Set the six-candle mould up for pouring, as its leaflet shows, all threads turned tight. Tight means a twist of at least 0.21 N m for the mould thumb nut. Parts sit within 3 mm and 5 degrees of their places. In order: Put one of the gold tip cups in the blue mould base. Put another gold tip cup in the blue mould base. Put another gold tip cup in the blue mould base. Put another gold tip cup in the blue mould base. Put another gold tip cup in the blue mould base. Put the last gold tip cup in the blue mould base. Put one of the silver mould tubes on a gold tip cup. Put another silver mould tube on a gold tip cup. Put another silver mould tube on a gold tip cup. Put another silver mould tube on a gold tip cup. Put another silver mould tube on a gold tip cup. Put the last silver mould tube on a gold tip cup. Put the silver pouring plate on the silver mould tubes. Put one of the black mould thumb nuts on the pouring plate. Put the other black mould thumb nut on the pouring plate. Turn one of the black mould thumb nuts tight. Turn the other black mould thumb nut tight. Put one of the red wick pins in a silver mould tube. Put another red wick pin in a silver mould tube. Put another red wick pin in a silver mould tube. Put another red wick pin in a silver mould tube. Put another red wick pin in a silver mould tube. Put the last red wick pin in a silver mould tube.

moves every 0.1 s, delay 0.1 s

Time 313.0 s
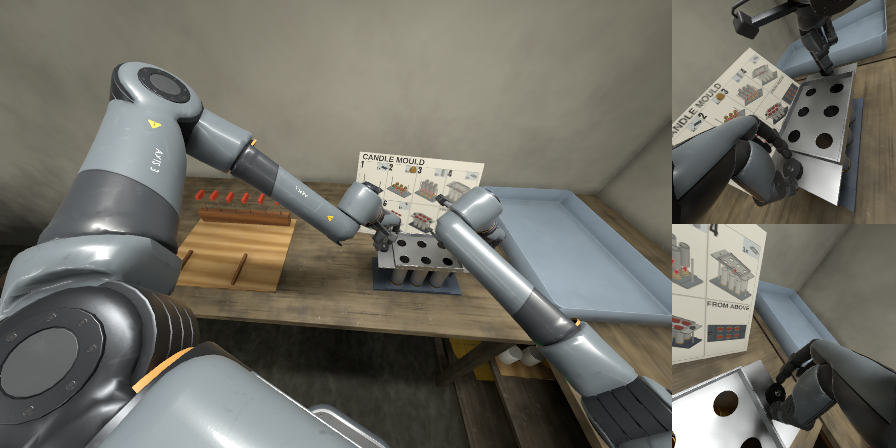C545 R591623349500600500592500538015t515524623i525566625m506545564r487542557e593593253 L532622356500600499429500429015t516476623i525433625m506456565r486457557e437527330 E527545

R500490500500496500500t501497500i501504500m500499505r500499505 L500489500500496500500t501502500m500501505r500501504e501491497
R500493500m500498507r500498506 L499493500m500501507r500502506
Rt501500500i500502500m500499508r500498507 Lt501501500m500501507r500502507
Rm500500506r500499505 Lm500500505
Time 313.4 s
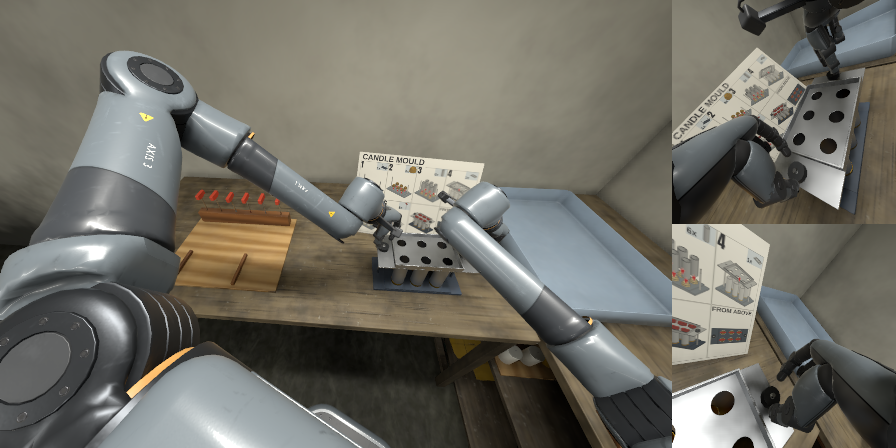C544 R591619349500600500590500543019t516521623i526570625m506544569r487541562e595591253 L532619356500600499432500426018t516478623i526429625m506457570r487459562e437525329 E527545

R500500500r500500504 L500500500m500499503r500501503
Rm500500502 Lm500499502r500500502
Rt500496501i500505501m500500505
Rt500486502i502517502m500502521
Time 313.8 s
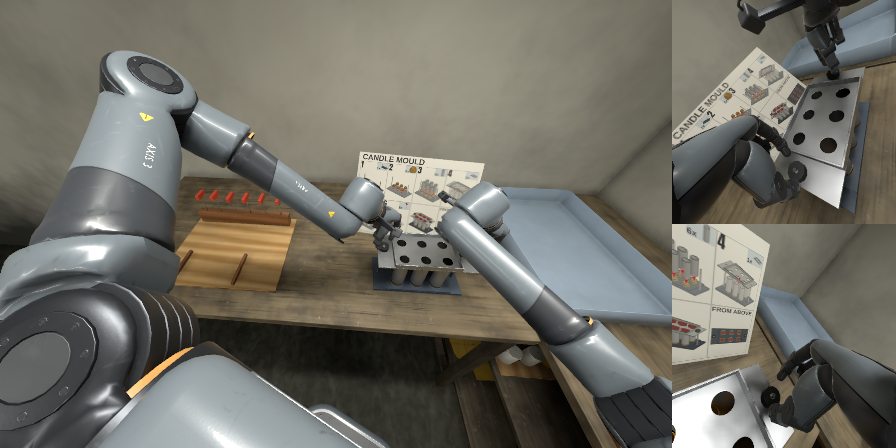C545 R591619349500600500590500543020t516521623i526571625m506544574r487540566e595591253 L532619356500600499432500426019t517478623i526429625m506456574r487460566e437525329 E527545

Rt501476501i502524501m500522542
Rt501474498i503529497m500555544
Rt501478496m500555529
Rt500487497m500542509
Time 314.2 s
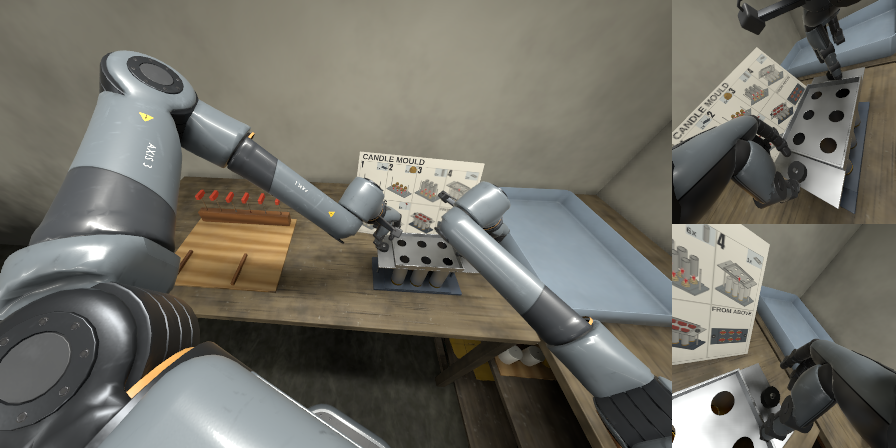C545 R591619349500600500590500543075t517497624i528600625m506576622r487540566e595591253 L532619356500600499432500427019t517478623i526429625m506456574r487459567e437525329 E527545

Rm500520500
hold
hold
Rm500501500 Lt500503501i500496501m500500503
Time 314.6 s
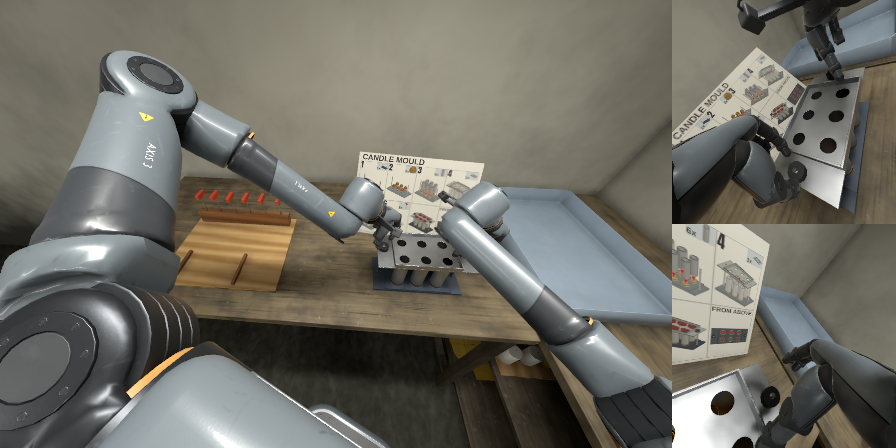C545 R591619349500600500590500543096t517487622i529606623m506607625r487540566e595591253 L532619356500600499432500427019t517478623i526429625m506456574r487459567e437525329 E527545

Lt500512502i501486502m500498518
Lt500523501i502476501m500478540
Lt500528498i502474498m500455544
Lt500524496i502478496m500445532
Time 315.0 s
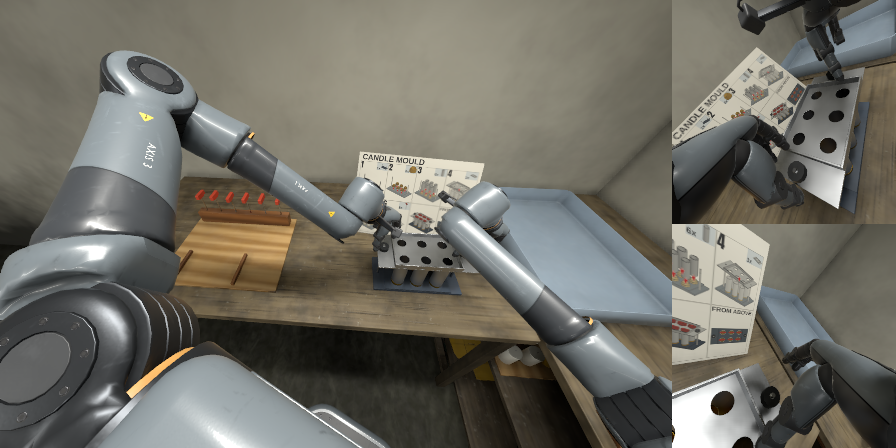C545 R591619349500600500590500543096t517487622i529606623m506607625r487540566e595591253 L532619356500600499432500427048t517494625i527411627m506448604r487459567e437525329 E527545

Lt500514497m500462513
Lm500477501
Lm500489499
hold
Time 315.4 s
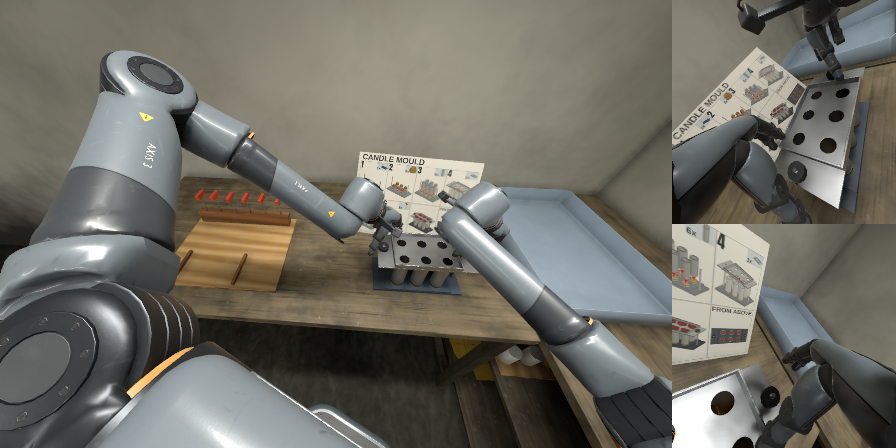C545 R591619349500600500590500543096t517487622i529606623m506607625r487540566e595591253 L532619356500600499432500427096t516513622i529394623m506398625r487459567e437525329 E527545

R499499501500496500500t500505502i499491501m500494500 L501500499t500488502i499510502m500506500
R497499502500489500500t500511502i499485501m500488500 L503500497501499500500t500483502i498516502m500511500
R497500502500484501500t500511502i499486501m500488500 L503500496501496500500t500484501i499515501m500511500
R499500501500483501500t500510500i499488500m500488500 L502500498500490500500t500489500i499511500m500511500
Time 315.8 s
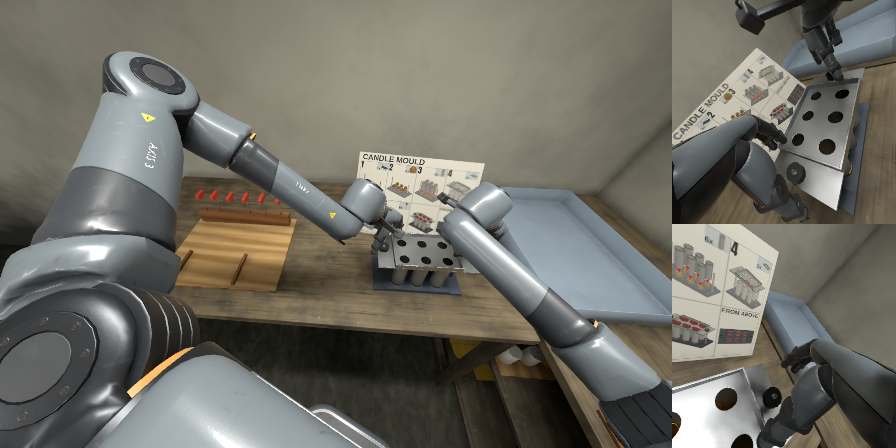C545 R590619349500600500585500552086t517494624i528594625m506599625r487540566e596591252 L533619355500600500433500426079t517500624i528406625m506403625r487459567e438525329 E527545

R500500500500483500500t500510500i499488500m500488500 L501500499500485500500t500490500i499510500m500512500
R500500499500483500500t500509500i499489500m500488500 L500499500500484500500t500487500i499511500m500512500
R500500499500483501500t500512500i499488500m500488500 L500499500500484501500t500486500i499510500m500512500e513497501
R500500500501483501500t500511500i499490500m500488500 L500500500500483501500i499511500m500512500
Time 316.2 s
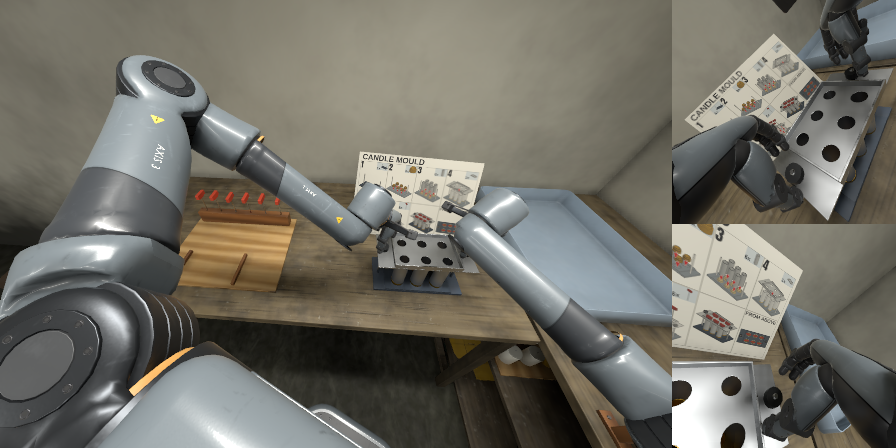C545 R590619349500600500569500573060t517506624i527580625m506585625r487540566e600591247 L533619355500600500451500413052t517486624i527419625m506416625r487459567e440526330 E527545

R500500500500483500500t500510500i500495500m500489500 L500500500501483500500t500501500i500502500m500501500
R500500500500483500500t500509500i500496500m500495500 L500500499500483500500t501496499i500504499m500503499r500500499
R500500500500484501500t500499500i500499500m500499500 L500500500500483501500t500498500i500503500m500505500r500501500
R500500499500483501500t500502499i500496499m500498499r500500499e509494491 L500500500500483501500t500497499i500504499m500504499
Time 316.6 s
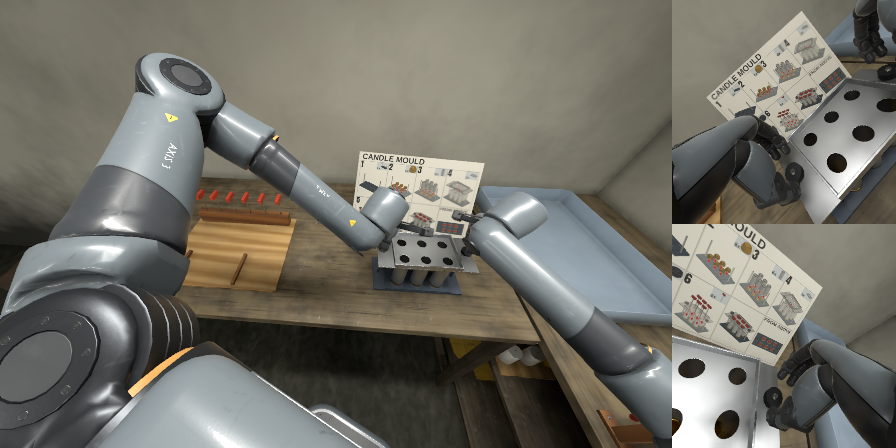C545 R589619349500600500547500588039t517518624i526573625m506574625r487540566e604590243 L533619354500600500475500403040t517480623i526426625m506423625r487459566e446525331 E527545

R501500499500483500500t500501500i500499500m500498500r500500501 L500500500500483500500t500493499i499506499m500505499r500500498
R500500500500483500500i500499500m500499500r500500501 L500500500501483500500t500501500i500501500m500501500r500499500e516498500
R499500500500484501500t500508499i500497500m500497500r500500499 L500500500501484501500t500496500i500502500m500503500r500499500
R500499499500484501500t500501500i500501500m500500501r500500499 L500500500500484501500t500502501i500498501m500500501
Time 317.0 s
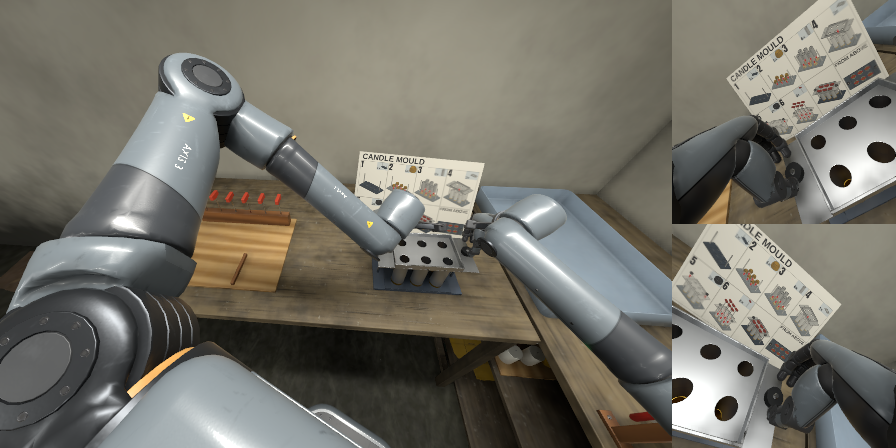C545 R589619349500600500523500597036t517519624i526571625m506572624r487540567e607587239 L533619355500600500501500400031t517476623i526430624m506428624r487460566e453525331 E527545

R501499499500483501500t500506499i500498499m500497499 L500500500500483500500r500500501
R500500500500483500500t500500501i500502500m500501500r500500501 L500500500500483500500
R500501500500483500500 L500501500500483501500i500499500
R500503500500483501500t500499500 L500503500500483501500
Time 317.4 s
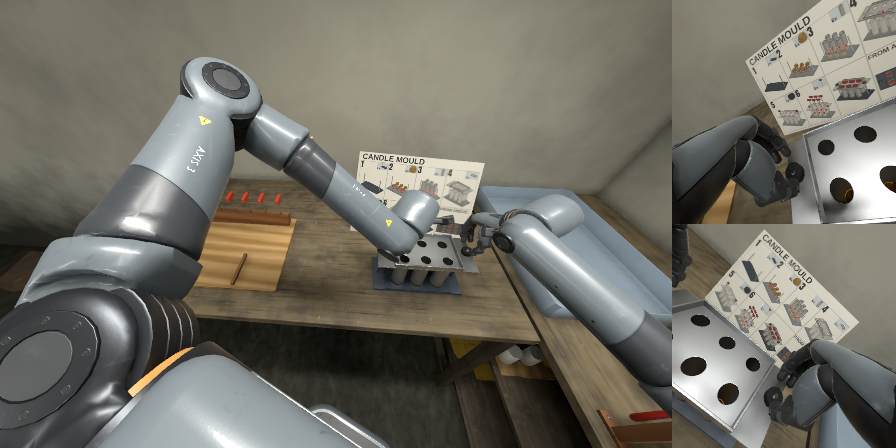C545 R589619349500600500498500600031t517523624i526570624m506571624r487540566e609585238 L533619354500600500527500404032t517477624i526429625m506428625r487459567e459526332 E527545

R500505500500483501500 L500506500500483500500e515505500
R500507499500483500500 L500507500500483500500e517504499
R500507499500487500500 L500507500500487500500e512506500
R500507500 L500507500
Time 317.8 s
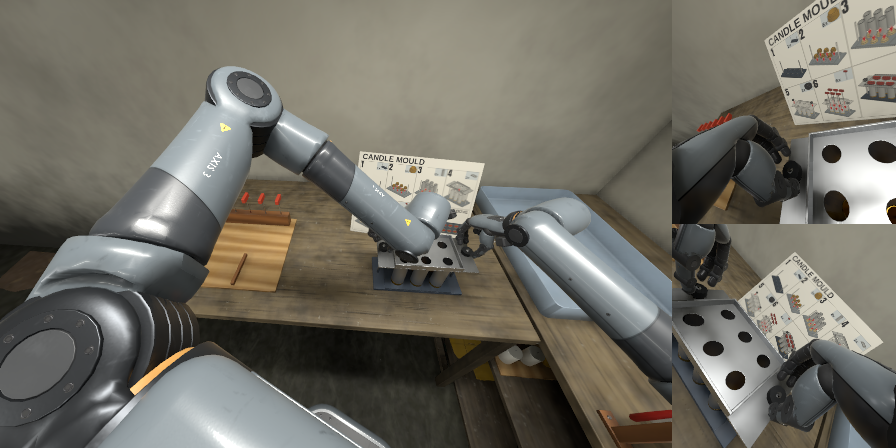C545 R589622349500600500472500596033t517522623i526571624m506572624r487540567e610583238 L533621354500600500550500414033t517477624i526428625m506428625r487459567e465529331 E527545

R499505500 L499506500
R500504500500500500500 L499503500
hold
hold
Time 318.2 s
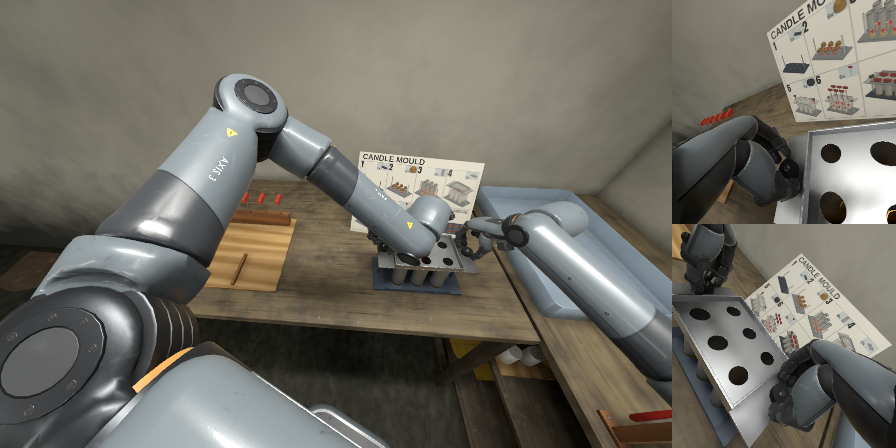C545 R590624349500600500470500595033t517522623i526571624m506572624r487540567e610584238 L533624354500600500552500415033t517477624i526428625m506428625r487459567e467531332 E527545

hold
hold
R499500499
R499499499
L500500500
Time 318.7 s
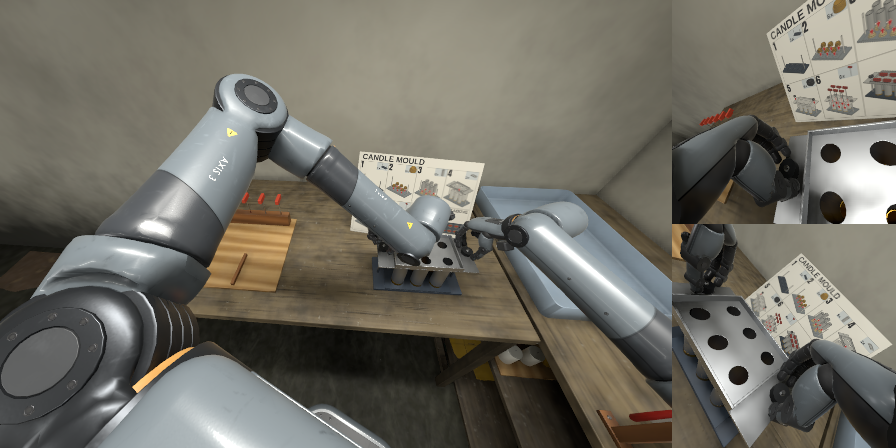C545 R589624349500600500470500595033t517522623i526571624m506572624r487540567e610584238 L533624354500600500552500415033t517477624i526428625m506428625r487459567e467531332 E527545

hold
hold
R500501500t500505500i500496500m500495500 L500501500t500494500i499506500m500505500
R500502500 L500502500
Ri500496500m500495500 Li499506500m500506500
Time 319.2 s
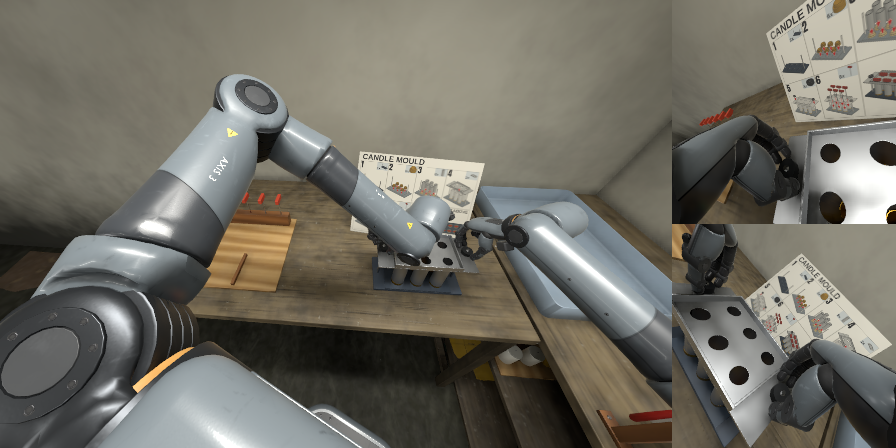C545 R589624349500600500470500595029t517524623i526569625m506570624r487540567e610584238 L533624354500600500552500415028t517475624i526431625m506430625r487459567e467531332 E527545

R500501500t500499500i500496500m500495500 Lt500500499i499506500m500506500
Ri500496500m500495500 L499501500i500501500m500506500
Rt500501500i500499500m500499500 Lt500499499i500503499m500501499
Rt501514497i500496499m500496498r500500498 Lt501485497i499507498m500504498r500500499
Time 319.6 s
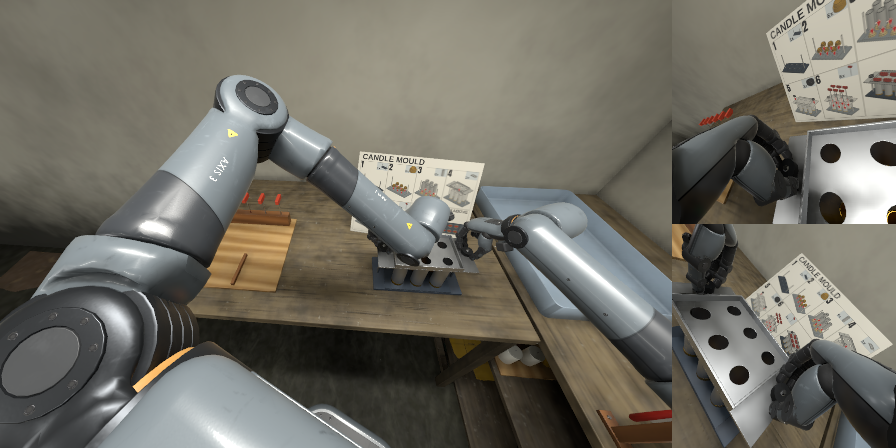C545 R589624349500600500470500595025t517524624i525566625m506565625r487540567e610584238 L533624354500600500552500415024t517476623i525434625m506436625r487459567e467531332 E527545

Rt502526492i499491497m500491496r500500497 Lt502474493i499512496m500508496r500500497
Rt504533488i499486495m500487494 Li499512496m500509496
Rt504530489m500486494r500500497 Li499514496m500510496r500500497
R499500501500504500500t504530489i499484495m500485494r500500497 L500500501500504501500t503477493r500500497
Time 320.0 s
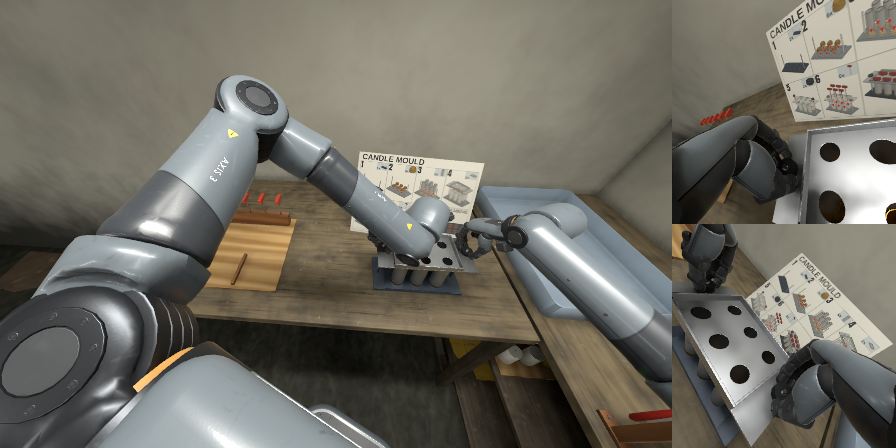C544 R589624349500600500470500595020t516528623i525565624m506565624r487540564e610584238 L533624354500600500552500415020t516472623i525434625m506436624r487459564e467531332 E527545

R500500501500512500500t504530488 L500500500500511501500t503476492r500500497
R500500501500518500500r500500497 L500500500500516500500r500500497
R500500501500519499500 L500500500500518499500
R500500501500519499500 L500500500500518499500i499515495r500500497e487494500
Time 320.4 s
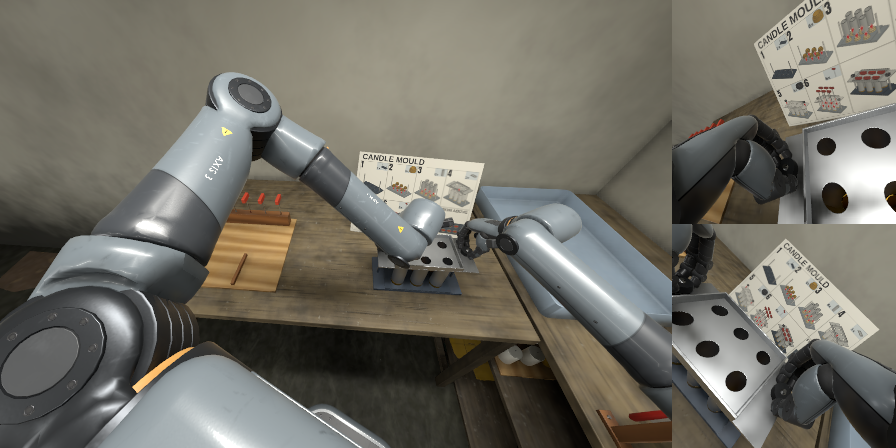C544 R589624349500600500489500599020t516528623i525565624m506564624r487540561e609586237 L533624354499600500536500407020t516472623i525434625m506437624r487459561e465531332 E527545

R500500501500519500500r500501497 L500500500500518500500t503475491m500511495
R500500501500519500500 L500500500500518500500t504474491i499516495r500499497
R500500501500519499500 L500500500500517500500
R500500501500519499500 L500500500500517500500r500499499
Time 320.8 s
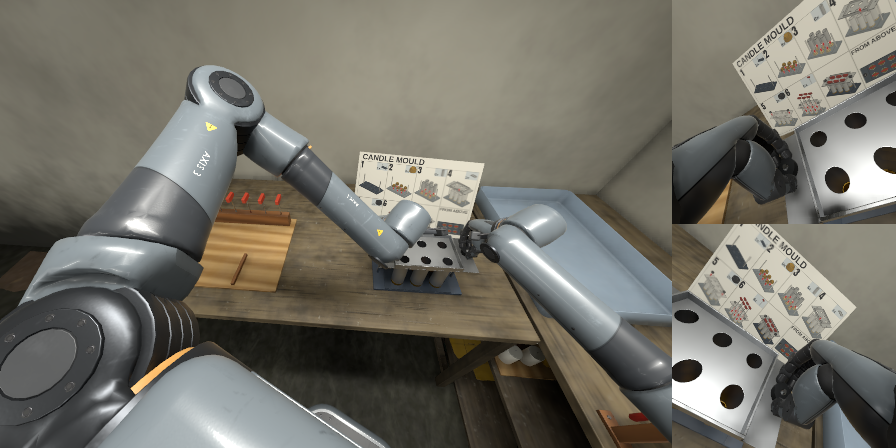C544 R589624349500600500518500598020t516528623i525565624m506564624r487541557e607589237 L533624354500600500510500400020t516472623i525434625m506437624r487459558e458529332 E527545

R500500501500519500500t506531488r500501499 L500500500499518500500
R500500501500519500500e494503509 L500500500499518499500e485496498
R500500501500519499500 L500500500500517499500
R500500501500520499500 L500500500500517500500
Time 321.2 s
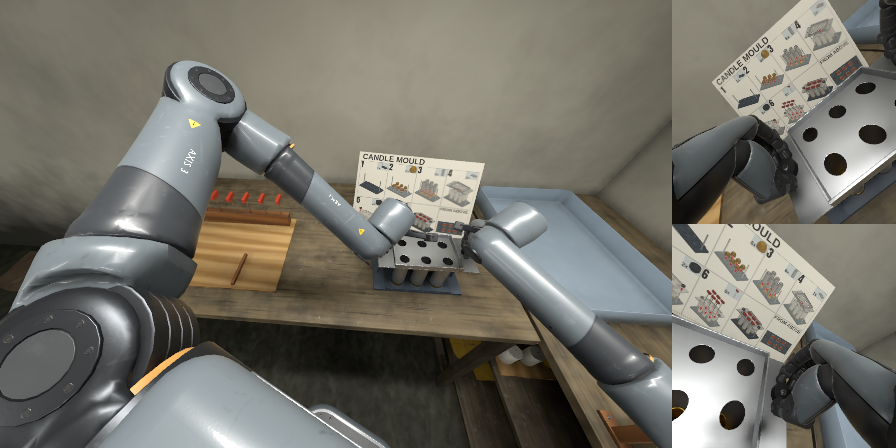C544 R589624349500600500545500589020t516528623i525565624m506564624r486542557e604591240 L533624355500600500483500401020t517472623i525434625m506437624r487458557e452527332 E527545

R500500501500520500500 L500500500500518500500
R500500501500519500500 L500500500500518500500
R500500501500519499500 L500500500499517500500
R500500501500514499500 L500500500499513499500e491497498
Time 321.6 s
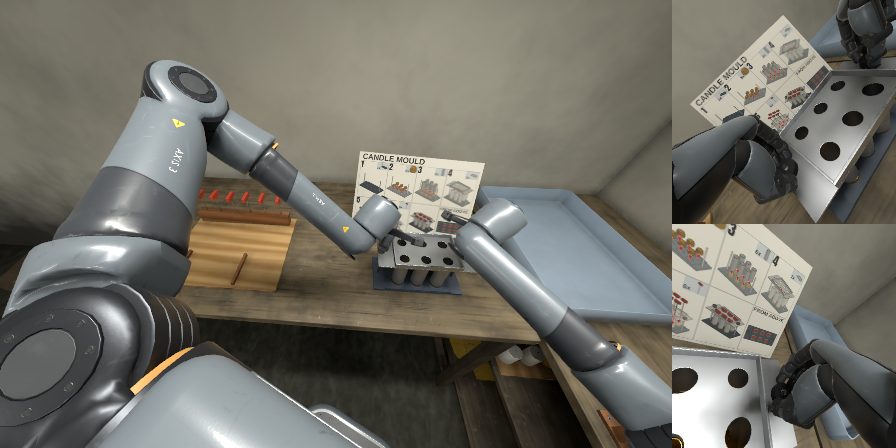C545 R589624350499600500569500572020t516528623i525565624m506564624r486542556e600593245 L533624355499600501457500410020t517472623i525434625m506437624r487458557e446527332 E527545

R500499501500507500500
L501500500500502500500
Lt503472490i499517494m500512495r500499499
Lt504469488i498519494m500513495
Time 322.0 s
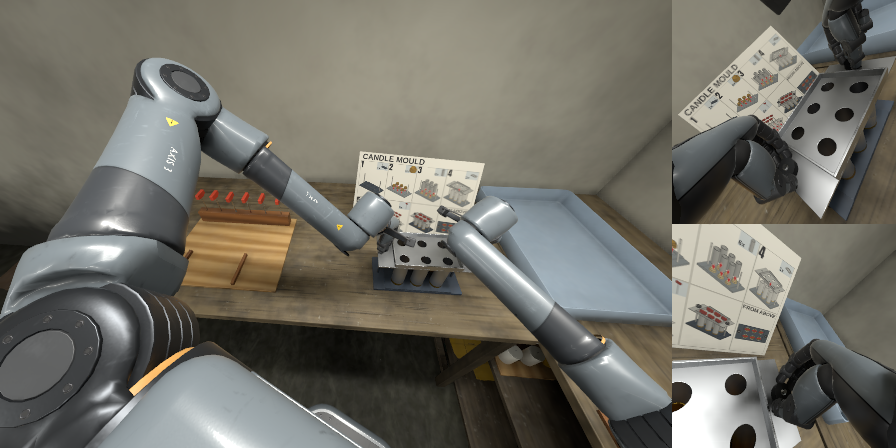C545 R589624350499600500576500565020t515528623i525565624m506565624r486542556e598594247 L533624355500600500449500414020t517472623i525434625m506437624r487458557e444527331 E527545

R501499500499499500500t504516496i499492498m500492497 L500499500500499500500t502484495i499510497m500507497
R501498500500498500500t501500500i500499500m500499500 L500498500500497500500t501500500i500499500m500499500r500501501
R500498500500497500500t500499500i500501500m500501500 L501498500500496500500t500501500r500501501
R500497500500497500500t500499500i500502500m500502500 L501497499500497500500t500501500i500498500m500498500
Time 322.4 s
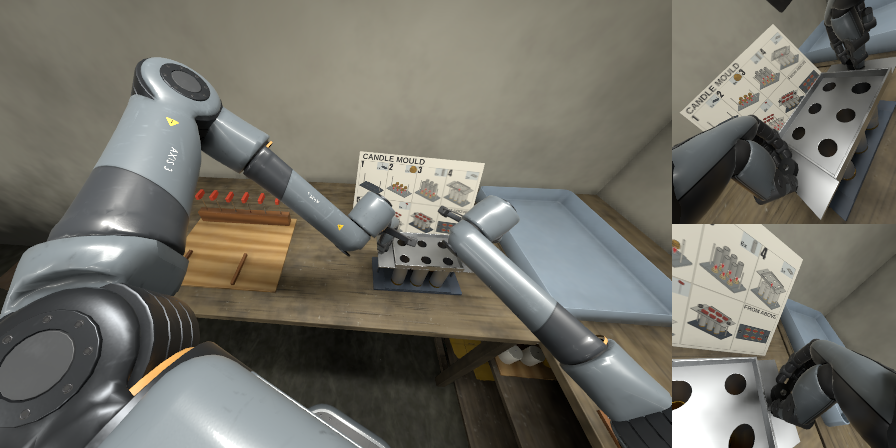C545 R589624349500600500575500567023t515526624i525565625m506565625r486542556e598594247 L533624355500600500452500413022t517473624i525433625m506436624r487458557e444526331 E527545

R500498500500487500500t500499500i500502500m500502500 L500497499500490500500t500501500i500498500m500498500
R500499500500470500500t500499500i500503500m500503500 L500499500500478500500t500502500i500497500m500498500
R500501499499458501500t501496500i500504500m500505500r500499504e522488478 L501500500501466501500t500505500i500495500m500495500r500501504e528502503
R501501498499452501500i500504500r500498506 L501501500501456501500i500497500m500495500r500501505
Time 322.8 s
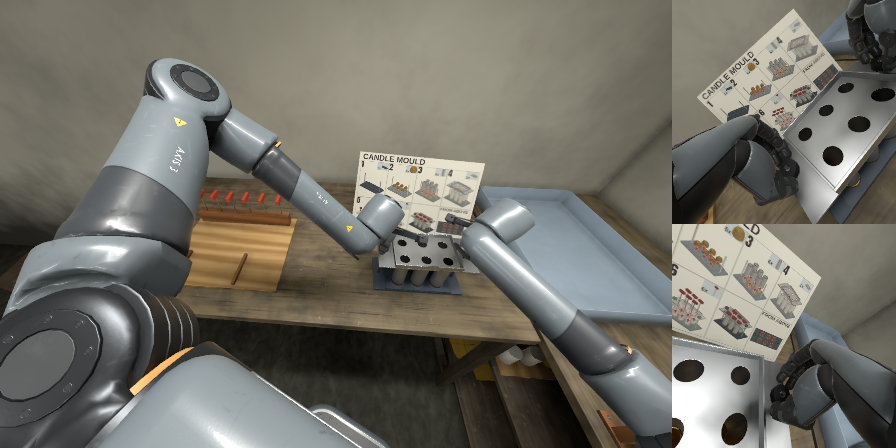C545 R590624350500600500550500587028t515524624i525568625m506568625r486542556e602592243 L533623355500600500474500403027t516476624i526431625m506433625r487458557e448527332 E527545

R501500499500449501500t501498500r500498507 L501500501501450501500t501503500r500502506e541506501
R500500499500449502500r500499506 L499501501500449501500t501500500r500501506
R500498500501460502500r500500504 L499500500500460501500t500499500e532507498
R499498500501481501500r500500503 L499500499500481501500
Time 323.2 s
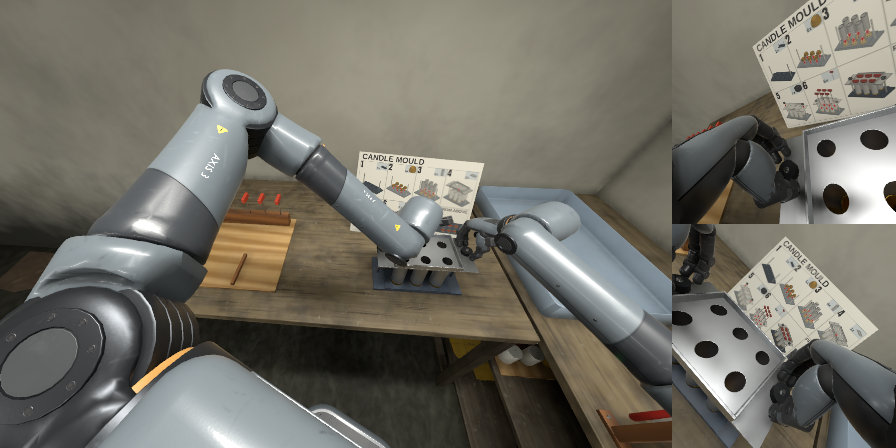C545 R589624349500600500479501598034t516522624i526571625m506572625r487540564e609585238 L533624355501600500544499410034t517479624i526428625m506429625r487460565e463530332 E527545

hold
Li500500499r500500501
R500500500
Rt501505500i500495500m500494500 L500501500t500495500i499506500m500505500
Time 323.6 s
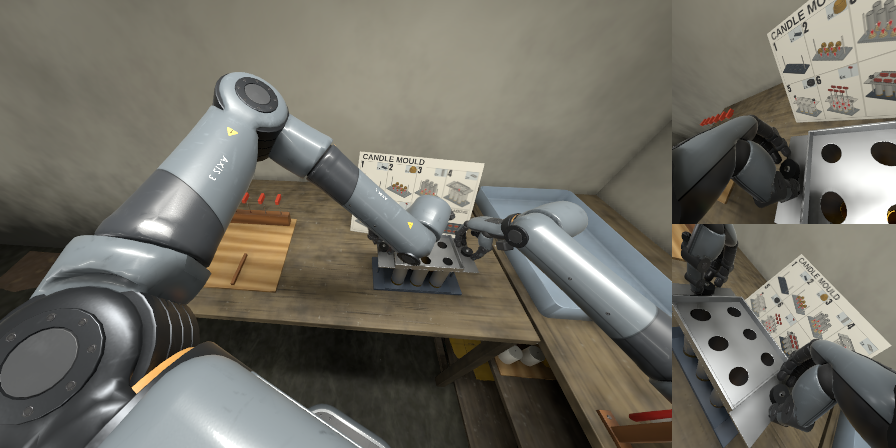C544 R589623349500600500470500595034t516522624i526571625m506572625r487540567e611583238 L533623354500600500552500415033t517478624i526429625m506429625r487460566e467530332 E527545

R501502500 L500502500i500504500
R500503500t500505500i499495500m500494500 L500503500t500495500i500505500m500505500
Rt500499500i499494500m500494500 Lt500501500i499506500m500505500
Rm500499500 Lt500501500m500505500
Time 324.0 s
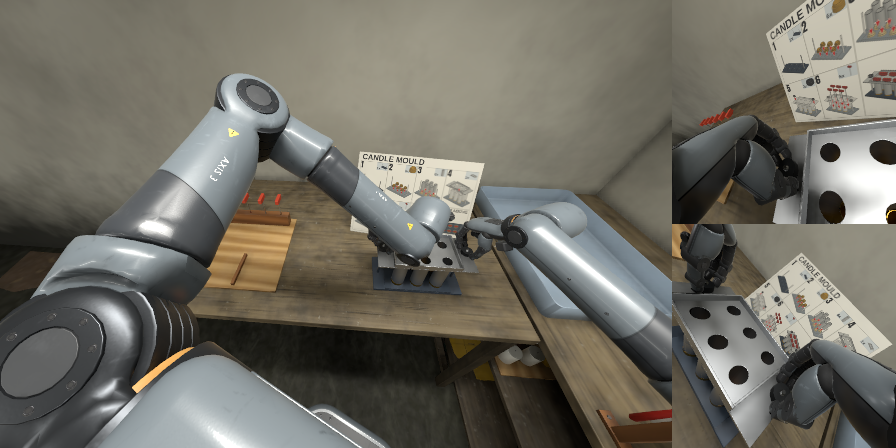C544 R589624349500600500470500595025t517525624i525566625m506566625r487540567e610583238 L533624354500600500552500415025t517475624i525433625m506434625r487460567e467531332 E527545

R500501500i499494500 Li500500499m500502500
Rt501513497i500495498m500494497r500500499 Lt501486497i500504498m500504498r500499499
Rt502523494i499492497m500489496r500500497 Lt503473492i499509497m500508496r500500497
Rt502517496i500495498m500492497 Lt504465487i499515496m500513494
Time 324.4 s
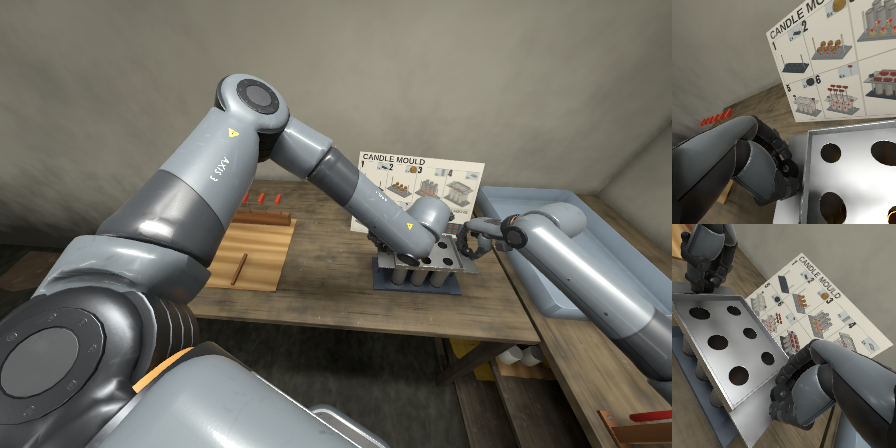C545 R589625349500600500470500595022t517526623i525563625m506565625r487540566e610583238 L533624354500600500552500415023t517475624i525436624m506436624r487460566e467531332 E527545

Rt502518495i499493497m500491496r500500497 Li499515495r500500497
R500500500500501500500t502522493i499490496m500488495r500500497 L499500501500501500500i499516495m500515494r500500497
R501500500500508500500r500500497 L499500500500507500500r500500497
R501499500500515500500i499490497r500500497 L499500500500514500500r500500497
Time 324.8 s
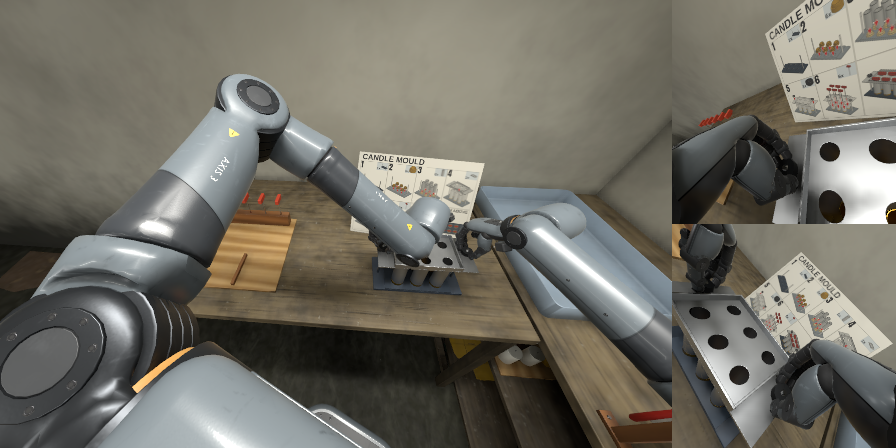C545 R589625349500600500472500596020t517527623i525563624m506565624r487540562e610583238 L533624354500600500550500414020t517473623i525436624m506437624r487460562e467531332 E527545

R501499500500519500500t503524492i499489497m500487495r500500497 L499500500500517500500r500500497
R501499500500520499500t505527490i499487496m500485494 L500500500500518500500
R501500500500520499500t506530489i499486495m500483493r500501498 L500500500500518500500m500513494r500499498
R501500501500519500500r500501498 L500500500500518500500
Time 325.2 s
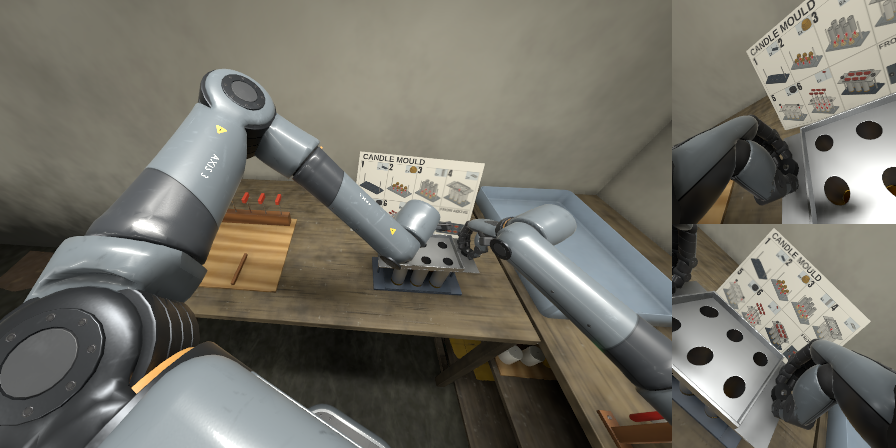C545 R589625349500600500499500600020t515528623i525563624m506565625r487540559e609586237 L533624354499600500527501404020t518473623i525435625m506438624r487460559e463530332 E527545

R502499501500519500500i499486495 L500500500499518500500t501471490i499515495m500511495r500499498e487494499
R502499500500519499500t508530488r500501499 L501500500499517500500t500478493i499513496m500508496r500499498
R502499500500515499500 L501500500500513500500t501475491i499514495m500509495
R502499500500509500500 L501500500500508499500t502472490i499516495m500511495r500498499
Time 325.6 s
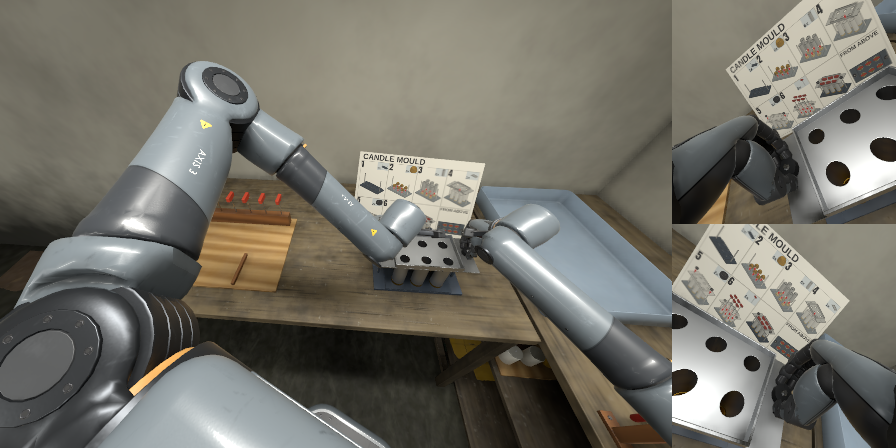C545 R589624349500600500527500596020t513528623i525562624m506565625r487542557e607589238 L533624354499600500502500400020t517473623i525435625m506438624r487458557e457528332 E527545

R502499500500507500500 L501500500500506499500t502469488i499517494m500512494r500499500
R501500500500498500500 L501500499500498501500
L501500499500496501500
R501500499t510531488r500501499
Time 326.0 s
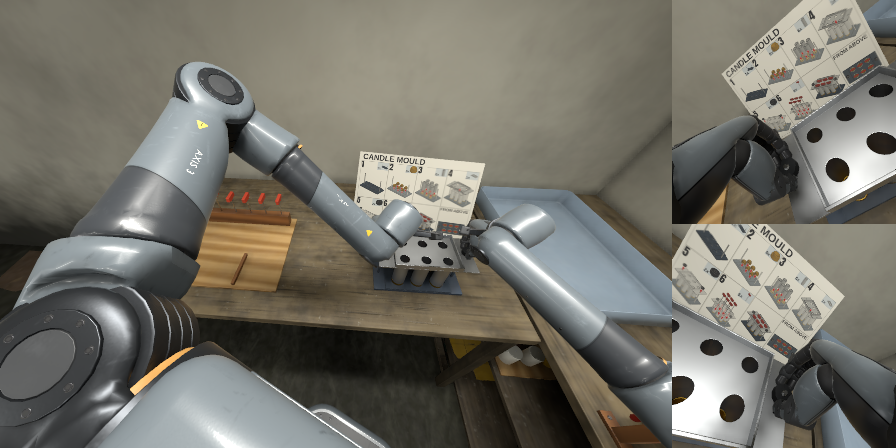C545 R589625349500600500529500596020t514528623i525562624m506565625r487542557e606590239 L533624354499600501499501400019t516472623i525435625m506438624r486457556e455528332 E527545

hold
hold
L502500499499507500500
L502500499499515499500
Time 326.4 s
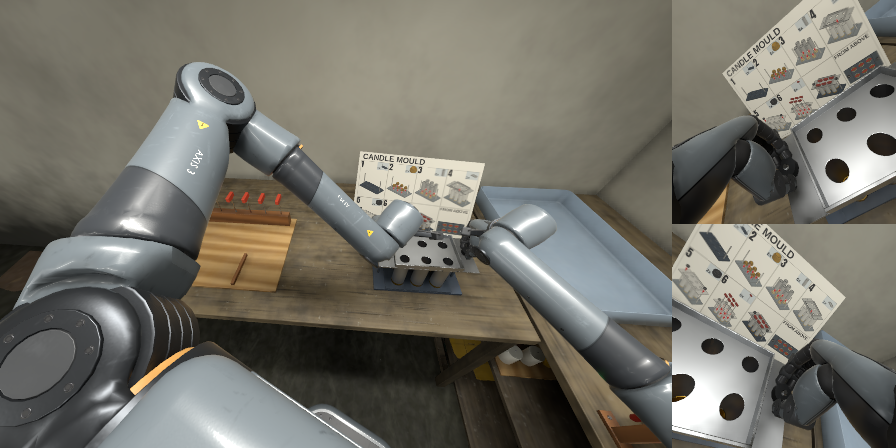C545 R589625349500600500529500596020t514528623i525562624m506565625r486543556e606590238 L533624354499600501498501400019t516472623i525435625m506438624r486457556e456528332 E527545

L502499499499518499500
L502499499500518499500e488497498
L502500499500517500500
Rt510531488 L502499499500517500500
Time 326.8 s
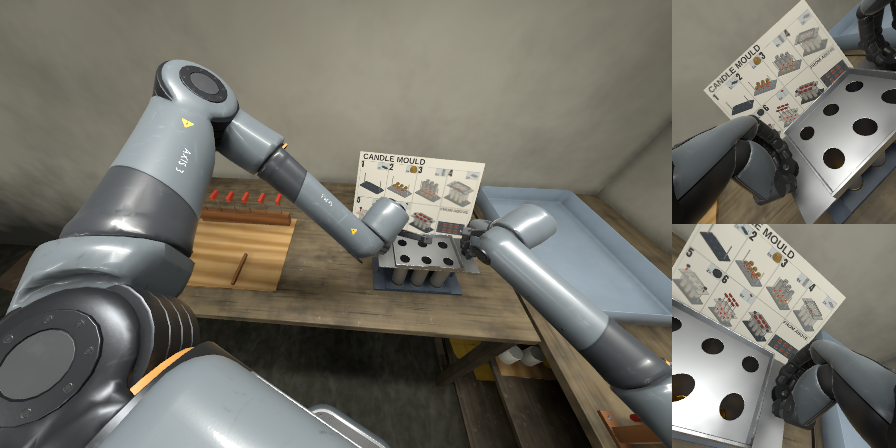C545 R589624349500600500528500596020t514528623i525563624m506565625r486543556e607590238 L533624355500600500473500404019t516472623i525435625m506438624r486457556e450527332 E527545

L502499499499518499500
L502499498499517499500
R501500500500501500500 L502499498500511500500
hold
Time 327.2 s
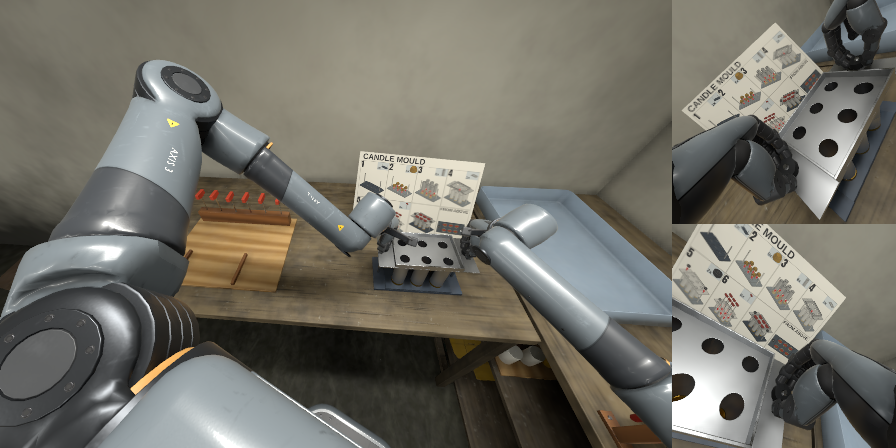C545 R589624349500600500528500596020t515528623i525562624m506565625r486543556e607590238 L533624355500600500451500413019t516472623i525435625m506438624r486457556e444527331 E527545

hold
L503498498500499500500t503477492i499514495m500509496
L503497498500498500500t501492498i500505499m500503499
R500500500 L502497499499497500500t500501500i500499500m500499500
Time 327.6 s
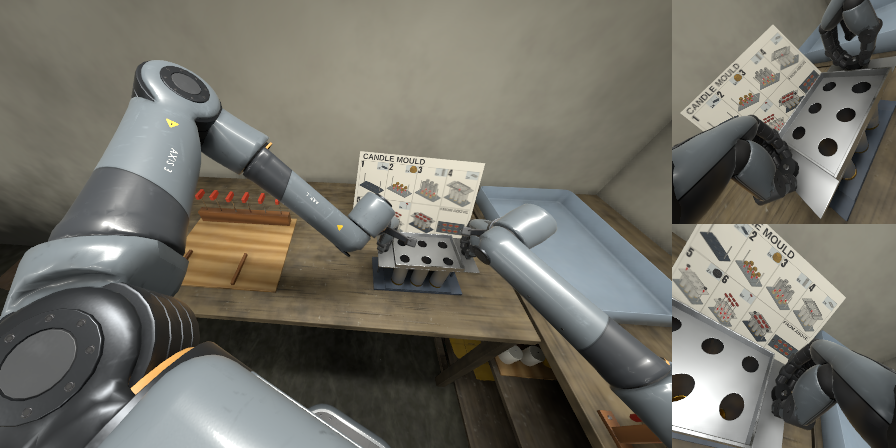C545 R589624349500600500528500596020t515528623i525562624m506565625r486543556e606590238 L533624355500600500451500413019t516472623i525435625m506438624r486457556e444527331 E527545

Rt511531488 L502497499500495500500t500501500i500499500m500499500
L502497499500485500500t500501500i500498500m500498500e512498501
L501498499500473500500t500501500i500498500
L501499500500465500500t501504500i501495500m500494500r500501502e529500502
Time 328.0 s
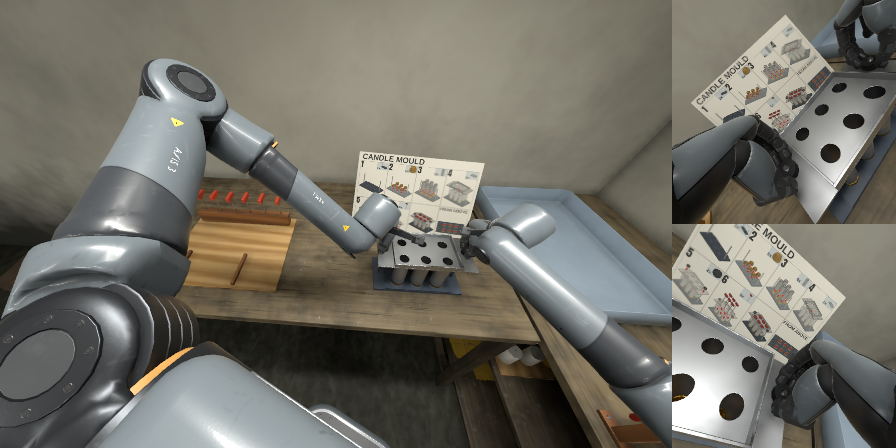C545 R589625349500600500528500596020t515527623i525562624m506565625r486543556e606590239 L533623355500600500467500406025t516475623i525433625m506435625r486457556e446527331 E527545

L500501500500461501500t501504500m500494499r500501505
L499500500500460501500t501503500m500494499r500503506
L499500500501463501500t500501500m500498500r500502506e531504499
L499500500501476501500r500501505
